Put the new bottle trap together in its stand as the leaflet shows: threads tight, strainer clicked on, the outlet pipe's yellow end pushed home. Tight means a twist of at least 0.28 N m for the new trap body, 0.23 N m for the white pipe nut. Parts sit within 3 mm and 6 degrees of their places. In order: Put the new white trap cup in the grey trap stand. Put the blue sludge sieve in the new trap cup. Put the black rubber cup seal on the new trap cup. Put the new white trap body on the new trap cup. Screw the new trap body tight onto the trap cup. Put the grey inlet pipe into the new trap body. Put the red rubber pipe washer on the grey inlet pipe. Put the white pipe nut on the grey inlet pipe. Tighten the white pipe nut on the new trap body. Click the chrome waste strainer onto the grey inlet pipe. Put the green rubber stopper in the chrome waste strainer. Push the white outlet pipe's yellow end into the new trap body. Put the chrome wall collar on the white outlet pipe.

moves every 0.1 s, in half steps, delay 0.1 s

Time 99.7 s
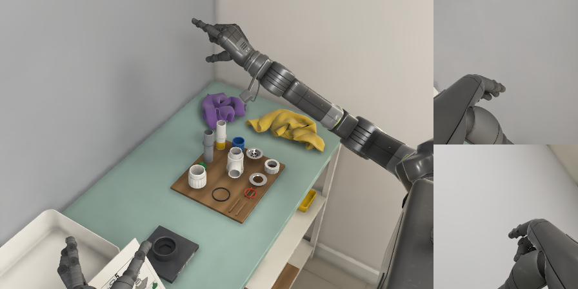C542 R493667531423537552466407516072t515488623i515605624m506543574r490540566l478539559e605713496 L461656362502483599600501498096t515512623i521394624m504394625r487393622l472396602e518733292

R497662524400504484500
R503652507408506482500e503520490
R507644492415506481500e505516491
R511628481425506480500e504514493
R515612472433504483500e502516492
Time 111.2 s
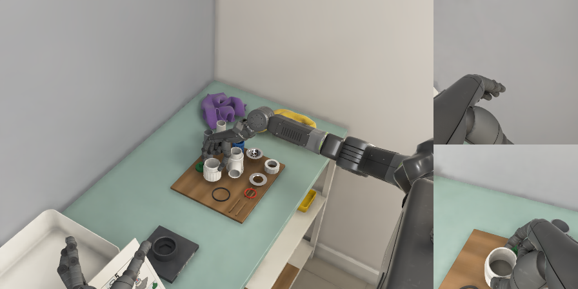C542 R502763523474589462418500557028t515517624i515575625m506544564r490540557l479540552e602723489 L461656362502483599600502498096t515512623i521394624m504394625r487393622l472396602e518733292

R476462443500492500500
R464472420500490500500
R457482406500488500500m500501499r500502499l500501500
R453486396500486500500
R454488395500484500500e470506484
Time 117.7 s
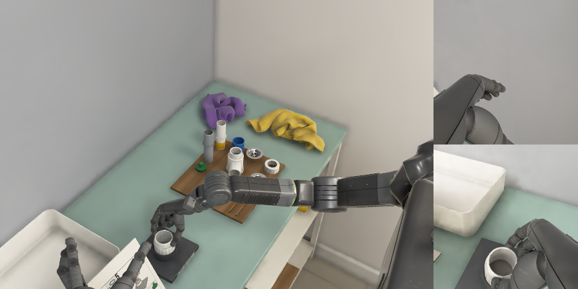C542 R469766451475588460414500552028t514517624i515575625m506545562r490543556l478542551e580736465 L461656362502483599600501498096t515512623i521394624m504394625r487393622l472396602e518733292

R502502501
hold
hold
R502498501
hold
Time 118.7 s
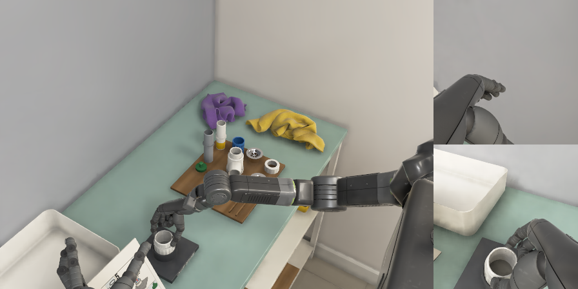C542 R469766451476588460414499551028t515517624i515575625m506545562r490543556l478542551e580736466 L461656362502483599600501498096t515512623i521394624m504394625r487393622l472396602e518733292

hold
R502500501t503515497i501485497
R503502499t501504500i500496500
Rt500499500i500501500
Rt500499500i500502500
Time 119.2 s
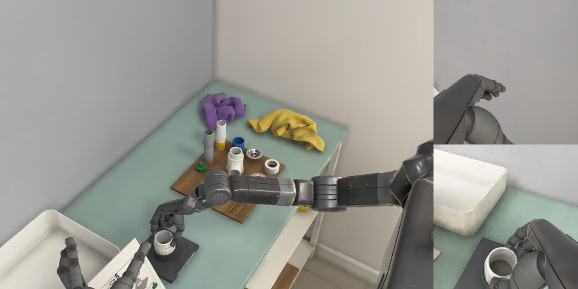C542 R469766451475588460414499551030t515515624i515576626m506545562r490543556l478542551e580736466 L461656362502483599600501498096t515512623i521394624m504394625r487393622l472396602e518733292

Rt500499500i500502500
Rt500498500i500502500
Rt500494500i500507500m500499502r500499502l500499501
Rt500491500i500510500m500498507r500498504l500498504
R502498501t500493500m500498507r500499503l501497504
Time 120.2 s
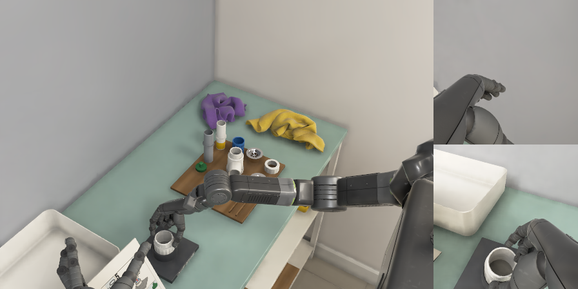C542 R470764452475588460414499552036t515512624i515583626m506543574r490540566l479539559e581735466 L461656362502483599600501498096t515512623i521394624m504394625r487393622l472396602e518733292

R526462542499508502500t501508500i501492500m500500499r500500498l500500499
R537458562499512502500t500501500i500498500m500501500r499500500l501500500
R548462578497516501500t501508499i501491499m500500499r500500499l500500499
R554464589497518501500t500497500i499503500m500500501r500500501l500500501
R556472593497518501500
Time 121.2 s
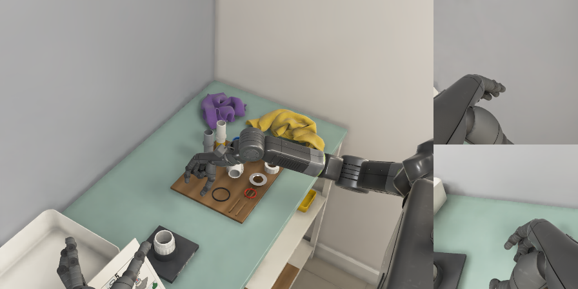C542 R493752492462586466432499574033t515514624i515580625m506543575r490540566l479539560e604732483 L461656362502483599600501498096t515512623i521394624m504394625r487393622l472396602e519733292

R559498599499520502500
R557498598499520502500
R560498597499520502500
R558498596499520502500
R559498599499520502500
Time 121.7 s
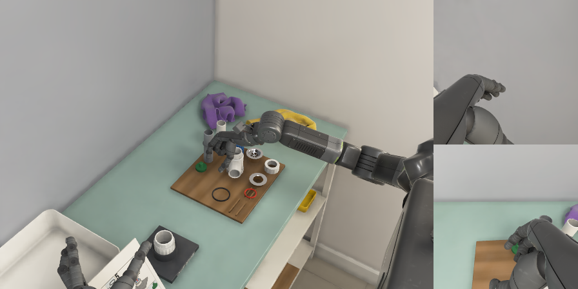C542 R507752517456585472446499584033t515514624i515580625m506543575r490540566l479539560e616729488 L461656362502483599600502498096t515512623i521394624m504394625r487393622l472396602e519733292

R556498597498520503500
R558500596498520503500
R557498595499520502500
R558502596499520502500e524480515
R554508592501520503500
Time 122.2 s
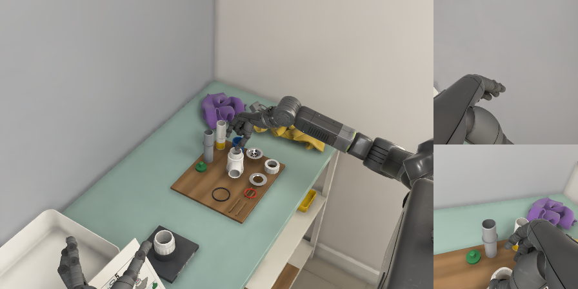C542 R521752543449584479461500592033t515514624i515580625m506543575r490540566l479539560e623724491 L461656362502483599600502498096t515512623i521394624m504394625r487393622l472396602e519733292

R549518581501518503500
R541526567499516502500
R531528549499514502500
R519524530500510500500
R511516513
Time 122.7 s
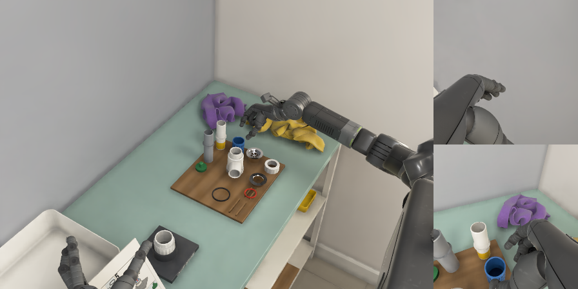C542 R530759559446583485473500596033t515514624i515580625m506543575r490540566l479539560e624724492 L461656362502483599600502498096t515512623i521394624m504394625r487393622l472396602e518733292

hold
R501500498502502501500
hold
hold
hold
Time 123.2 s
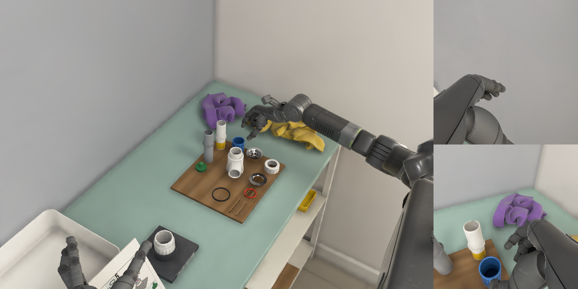C542 R531760559445583486475499597033t515514624i515580625m506543575r490540566l479539560e624724492 L461656362502483599600502498096t515512623i521394624m504394625r487393622l472396602e518733292

hold
R499496497
R498496496
hold
hold
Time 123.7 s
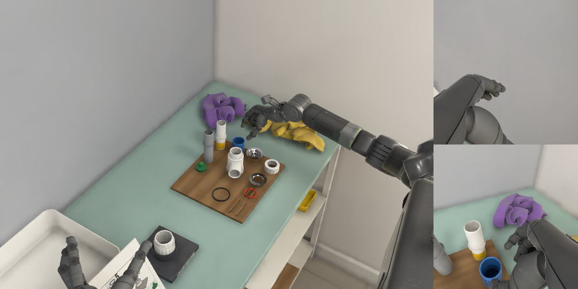C542 R530759559445583486475499597033t515514624i515580625m506543575r490540566l479539560e624724492 L461656362502483599600502498096t515512623i521394624m504394625r487393622l472396602e518733292

hold
R498504499
R495510497
R489522495
R482530496498498499500
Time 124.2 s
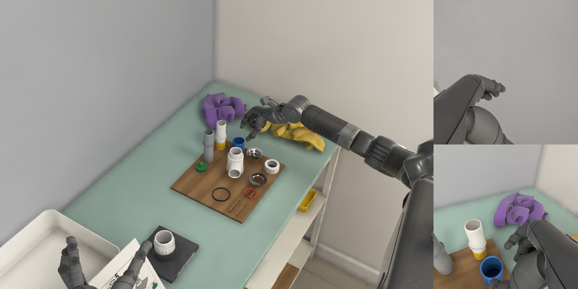C542 R529762559445583486475499597033t515514624i515580625m506543575r490540566l479539560e622725491 L461656362502483599600502498096t515512623i521394624m504394625r487393622l472396602e518733292

R479534496
R479530496500500500500
R486522496
R490514497
hold
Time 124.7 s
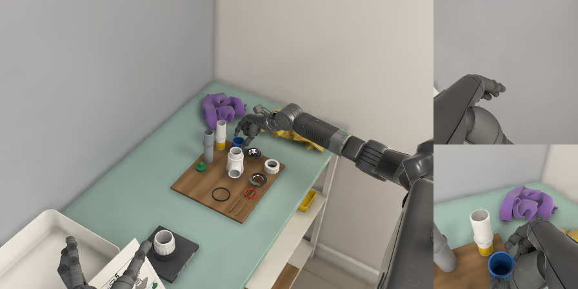C542 R525769558446583485474500597033t515514624i515580625m506543575r490540566l479539560e617727489 L461656362502483599600502498096t515512623i521394624m504394625r487393622l472396602e518733292

hold
hold
Rt500506500i500495500
hold
Rt500506500i500495500
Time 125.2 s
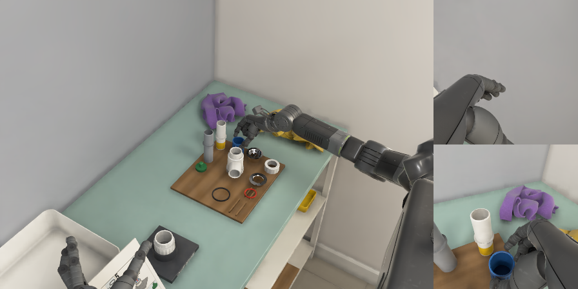C542 R525769558446583485474500597027t515518624i515577625m506543575r490540566l479539560e616727489 L461656362502483599600502498096t515512623i521394624m504394625r487393622l472396602e518733292

Rt500504500i500495500
Rt500504500i500495500
Rt500499500i500499500
Rt500504499i501496499m500500499r500500499l500500499
Rt500509498i501492498m500500497r500500497l500500497
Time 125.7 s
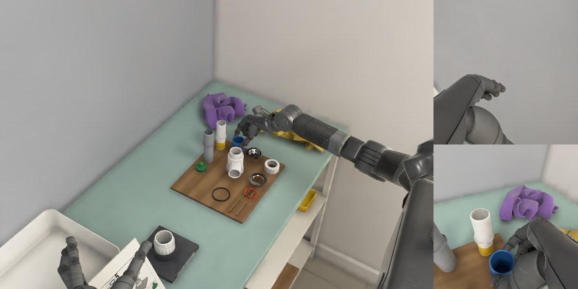C542 R525769558446583485474500597024t515519624i515573625m506543574r490540566l478539559e616727489 L461656362502483599600502498096t515512623i521394624m504394625r487393622l472396602e518733292

Rt501512498i501489498l501500497
Rm500500497r500500497
Rt501511498i501489498m500500497r500500497l501501498
Rm500500497l501501498
Rm500500497r500500497l500500498
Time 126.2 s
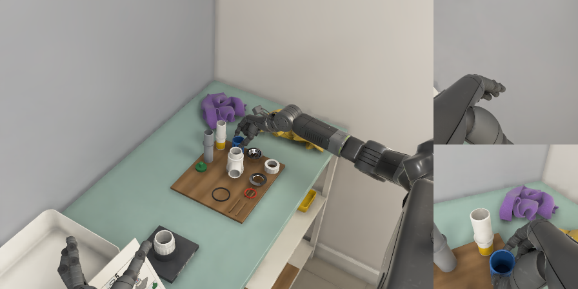C542 R525769558446583485474500597022t515521624i515573625m506543569r490540561l479540555e616727489 L461656362502483599600502498096t515512623i521394624m504394625r487393622l472396602e518733292

Rm500500497l500500498
Rm500500497r500501497l500500498
hold
R501490498m500500497r500501498l500501498
R501482498
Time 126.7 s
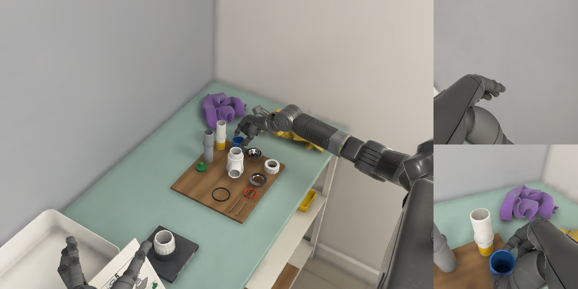C542 R525769558446583485474500597022t515521624i515573625m506544564r490541557l479541552e616727489 L461656362502483599600502498096t515512623i521394624m504394625r487393622l472396602e518733292

R500466496
R500450493m500501499r499501499l500501499
R495430485
R490416475
R482406464m500501500r500501499
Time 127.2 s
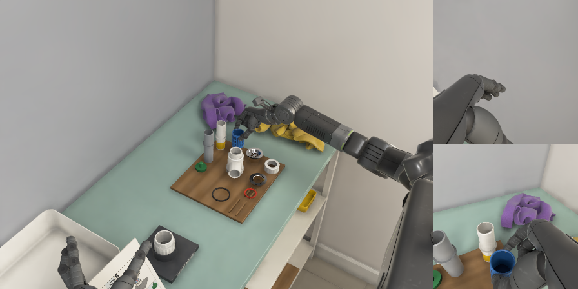C542 R523756556446583486474500597022t515521624i515573625m506544563r490542556l478542551e619724491 L461656362502483599600502498096t515512623i521394624m504394625r487393622l472396602e518733292

R479404454
R471416443e497482510
R468432434
R460458420
R455478409
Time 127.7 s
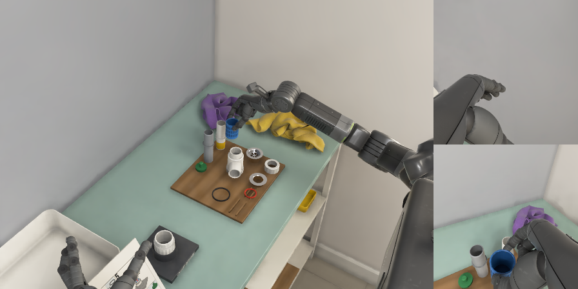C542 R516738541446583486474500597023t515521624i515573625m506545563r490543556l478542551e618722493 L461656362502483599600502498096t515512623i521394624m504394625r487393622l472396602e519733292

R450490402
R450494397
R448498396
R448498396
R448498396
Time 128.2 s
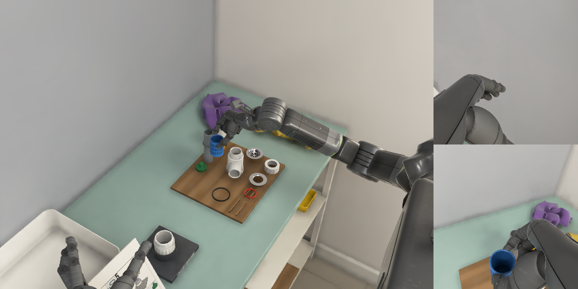C542 R503737516446583486474500597023t515521624i515573625m506545563r490543556l478542551e608728487 L461656362502483599600502498096t515512623i521394624m504394625r487393622l472396602e519733292

R450498397e447516472
R448498396e443514470
R449498399e439512465
R451498400e438512460
R452500398e438510455
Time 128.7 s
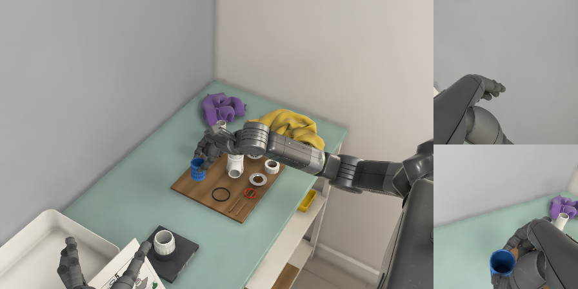C542 R490737490446583486474500597023t515521624i515573625m506545563r490543556l478542551e593732479 L461656362502483599600501498096t515512623i521394624m504394625r487393622l472396602e518733292

R452506398e439510451
R453512401e441510448
R453518401e443510444
R453520404500500500500e445508443
R456526410e454506444
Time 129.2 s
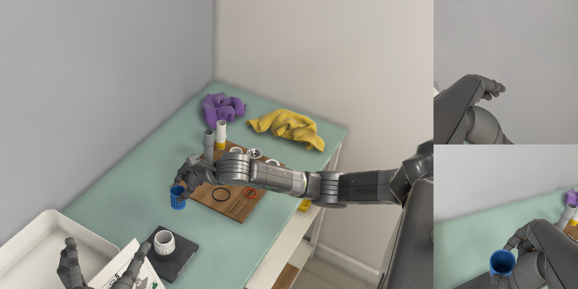C542 R477740465446583486474500597023t515521624i515573625m506545563r490543556l478542551e579735465 L461656362502483599600501498096t515512623i521394624m504394625r487393622l472396602e518733292

R462530421e463506449
R473532441
R483532462
R494524482
R501516494
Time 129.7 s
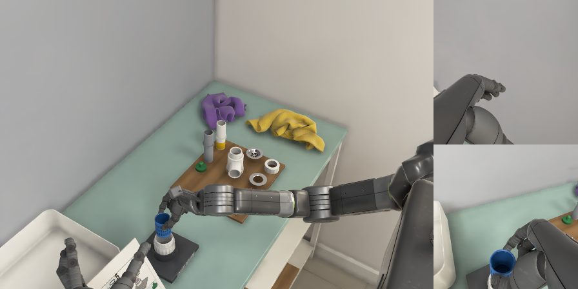C542 R470748451446583486474500597023t515521624i515573625m506545563r490543556l478542551e573737456 L461656362502483599600501498096t515512623i521394624m504394625r487393622l472396602e518733292

R502508501
hold
hold
hold
R504498500
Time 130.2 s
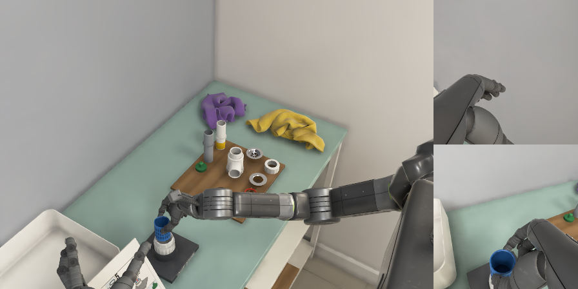C542 R469750451446583486474500597023t515521624i515573625m506545563r490543556l478542551e574737456 L461656362502483599600501498096t515512623i521394624m504394625r487393622l472396602e518733292

hold
R504500500503500499500
R504504500504500500500
R505510499504500500500
R505514499504500500500
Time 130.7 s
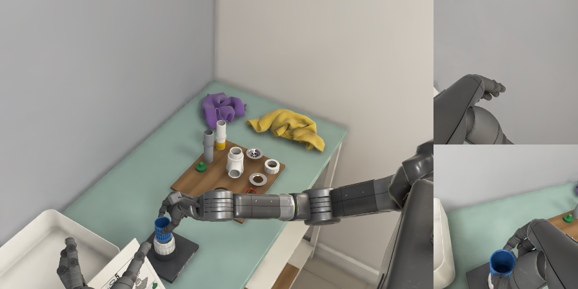C542 R470751451446583487474498597023t515521624i515573625m506545563r490543556l478542551e574738456 L461656362502483599600501498096t515512623i521394624m504394625r487393622l472396602e518733292

R504512500
R503508502
hold
hold
hold
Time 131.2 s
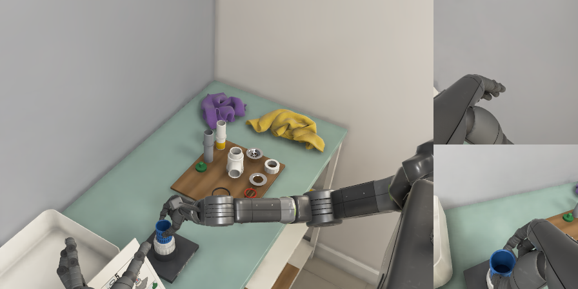C542 R470753451446583488474497597023t515521624i515573625m506545563r490543556l478542551e575738455 L461656362502483599600501498096t515512623i521394624m504394625r487393622l472396602e518733292

hold
hold
R503496502
hold
R503498502
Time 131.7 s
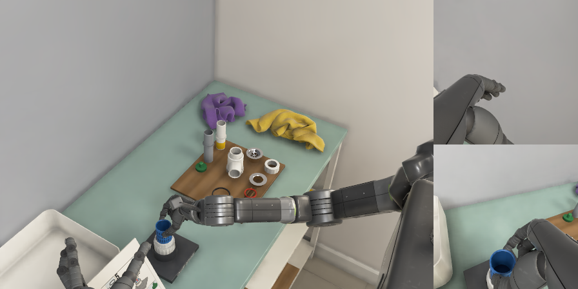C542 R470753451446583488474497597023t515521624i515573625m506545563r490543556l478542551e575738455 L461656362502483599600501498096t515512623i521394624m504394625r487393622l472396602e518733292

hold
hold
R503502502
R503510502
R503522502
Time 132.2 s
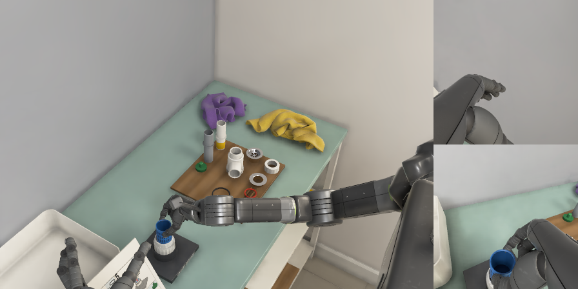C542 R470754451446583488474497597023t515521624i515573625m506545563r490543556l478542551e575739455 L461656362502483599600501498096t515512623i521394624m504394625r487393622l472396602e518733292

R503530499
R503534499
R503534499
R503526502
R503516502e503500502
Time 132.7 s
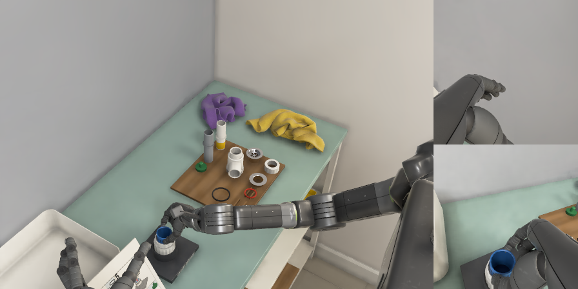C542 R470762451446583488474497597023t515521624i515573625m506545563r490543556l478542551e578741454 L461656362502483599600501498096t515512623i521394624m504394625r487393622l472396602e518733292

R502506501
hold
hold
R503500502
hold
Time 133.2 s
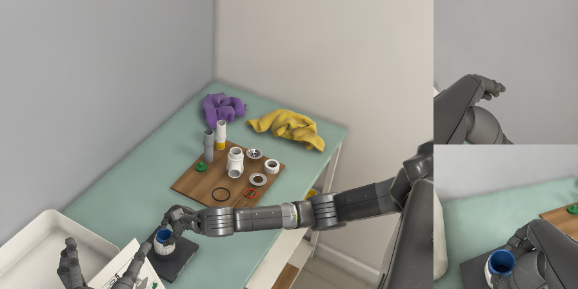C542 R470763451446583488474497597023t516521624i515573625m506545563r490543556l478542551e578741454 L461656362502483599600501498096t515512623i521394624m504394625r487393622l472396602e518733292

Rt500506499i501495499
Rt499500500i500500501
Rt500499500i500501500
Rt500498500i500501500
Rt500498500i500502499
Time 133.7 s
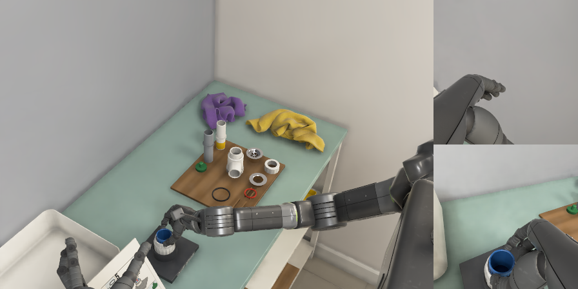C542 R470763451446583488474497597025t517519624i515574625m506545563r490543556l478542551e578741454 L461656362502483599600501498096t515512623i521394624m504394625r487393622l472396602e518733292

Rt499497500i500503500
Rt498493500i500506500m500499504r500500503l500499503
Rt498493500m500499506r500499503
Rt498494500m500500506r500498507l501498506
Rt499498500i500502500m500500506r500499504l500499503
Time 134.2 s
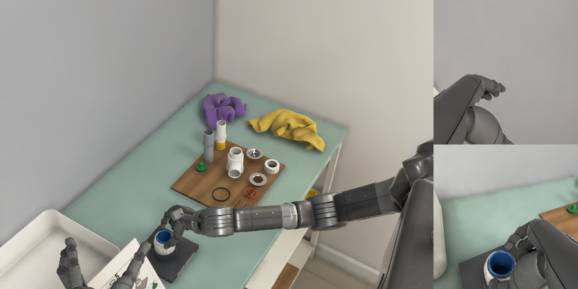C542 R470763451446583488474497597035t516512624i515580625m506544568r490541560l478540554e578741454 L461656362502483599600501498096t515512623i521394624m504394625r487393622l472396602e518733292

R502488501t500495500i500507500m500499505r500500504l500500503
R505480503500500500500t500493500i500508500m500499504r500500502l500500502
R511472516500498496500r500500502
R522472532503496490500i500503500r500500502
R537474555504490486500l501500501
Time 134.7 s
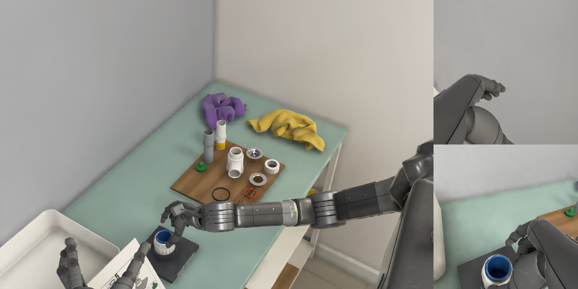C542 R472759454449585488473497596046t515504624i515589625m506543574r490541565l478540558e578740457 L461656362502483599600501498096t515512623i521394624m504394625r487393622l472396602e518733292

R549480574505488480500r500499501e528482562
R556490588506486478500r500499501e537478569
R562502591507484476500l500499501e542476565
R563512592508484475500e546478559
R560516590508486475500e543478552
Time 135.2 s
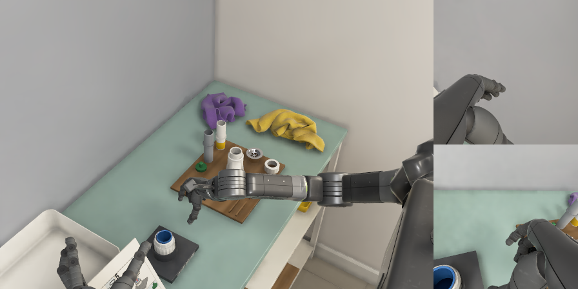C542 R487758475467594489461497592047t515504624i515589625m506543574r490540566l479539559e588735472 L461656362502483599600502498096t515512623i521394624m504394625r487393622l472396602e519733292

R560522590508486475500e543480549
R559526587510484476500e545478546
R559532587512484477500
R559536585512484477500
R552536576511486478500
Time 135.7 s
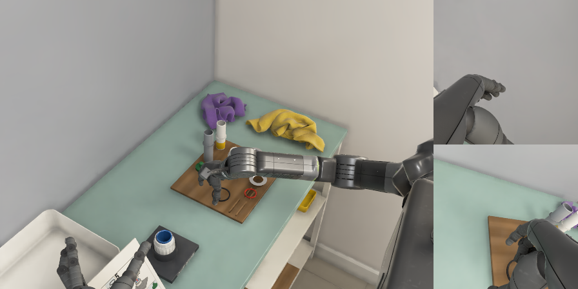C542 R502766497490599495448499586047t515504624i515589625m506543574r490540566l478539560e599730483 L461656362502483599600501498096t515512623i521394624m504394625r487393622l472396602e519733292

R543532564510488483500
R531524545507492488500
R523514528505496491500
R512504512
hold
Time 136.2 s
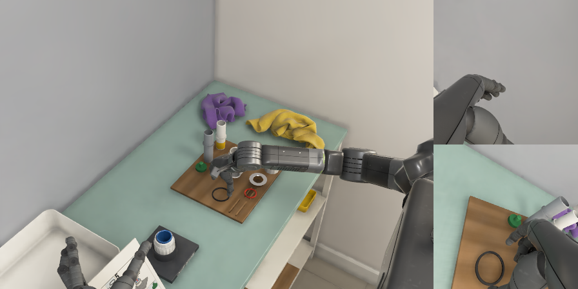C542 R510772508500600500443500582047t515504624i515589625m506543574r490540566l478539560e603728486 L461656362502483599600501498096t515512623i521394624m504394625r487393622l472396602e519733292

hold
hold
hold
hold
R499500497
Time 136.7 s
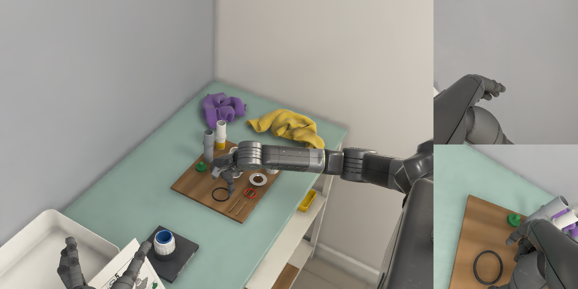C542 R510772508500600500443500582047t515504624i515589625m506543574r490540566l478539560e603728486 L461656362502483599600501498096t515512623i521394624m504394625r487393622l472396602e518733292

hold
hold
hold
R500504500
R500512500
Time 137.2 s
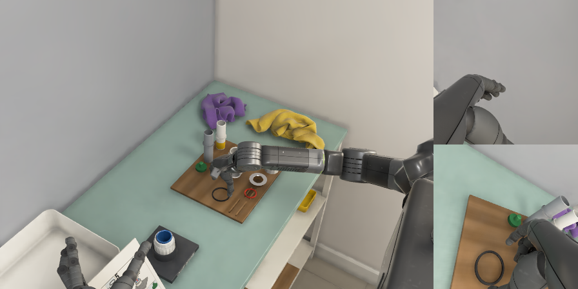C542 R509773508500600500443500582047t515504624i515589625m506543574r490540566l478539560e603728486 L461656362502483599600502498096t515512623i521394624m504394625r487393622l472396602e518733292

R501524498
R501532498
R499528497
R501520498
hold
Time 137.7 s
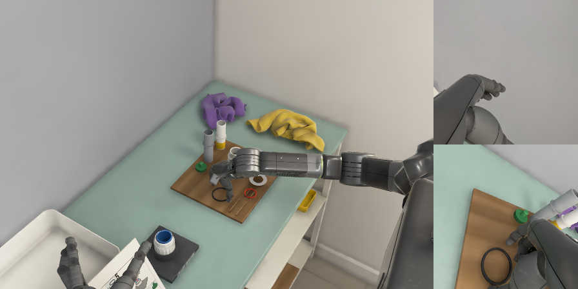C542 R509779507500600500443500582047t515504624i515589625m506543574r490540566l478539560e603730484 L461656362502483599600501498096t515512623i521394624m504394625r487393622l472396602e519733292

hold
hold
hold
hold
R502498501
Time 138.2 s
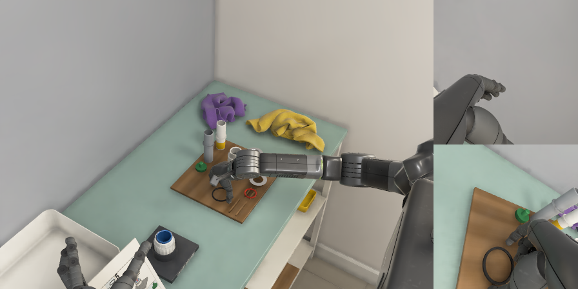C542 R509780508500600500443500582047t515504624i515589625m506543574r490540566l478539560e603730484 L461656362502483599600501498096t515512623i521394624m504394625r487393622l472396602e519733292

hold
hold
hold
hold
R503500499
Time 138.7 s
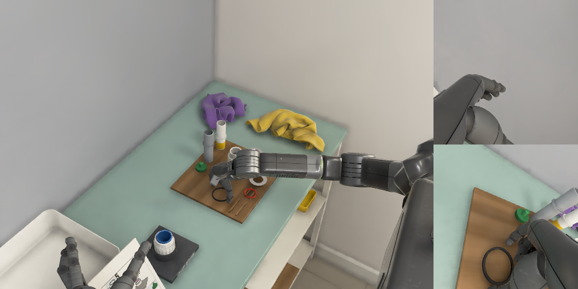C542 R509780508500600500443500582047t515504624i515589625m506543574r490540566l478539560e603730484 L461656362502483599600501498096t515512623i521394624m504394625r487393622l472396602e519733292

hold
hold
R502500501
hold
hold
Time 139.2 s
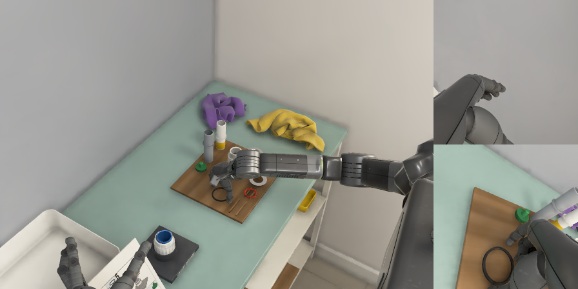C542 R509780508500600500443500582047t515504624i515589625m506543574r490540566l478539560e603730484 L461656362502483599600502498096t515512623i521394624m504394625r487393622l472396602e519733292

Rt500503500i500496500
Rt500505500i500494500
Rt500505500
Rt500505500i500494500
Rt500504500i500494500
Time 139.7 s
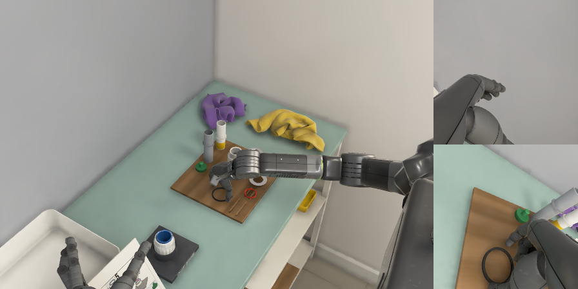C542 R509780508500600500443500582040t515509624i515585625m506543574r490540566l478539560e603730484 L461656362502483599600501498096t515512623i521394624m504394625r487393622l472396602e519733292

R503502499t500504500i500494500
Rt500504500i500494500
R503504499t500504500
Ri500494500
Rt500504500
